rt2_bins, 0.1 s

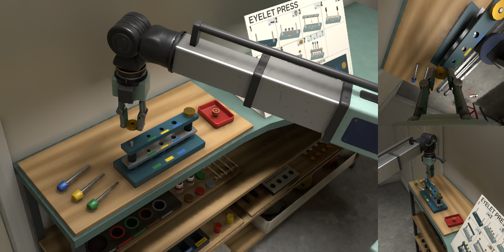R 695 333 159, 1 -1 -100, -80 -60 0, 27. Camera 59 795 842, 53 -54 -66, -67 -74 7

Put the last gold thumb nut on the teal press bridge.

0 125 130 126 128 129 140 207
